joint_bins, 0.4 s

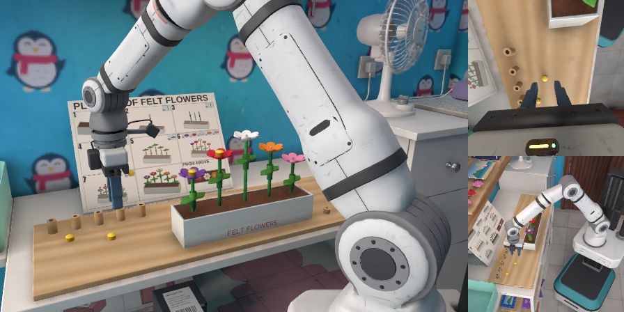R joints 38 32 96 0 52 118, 500 -343 106, 0 0 -100, -42 91 0, 34. Torso joints 395. Base. Camera 269 420 454, -2 -95 -31, -100 2 1

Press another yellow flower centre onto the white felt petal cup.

125 144 126 128 114 131 78 128 128 128 128
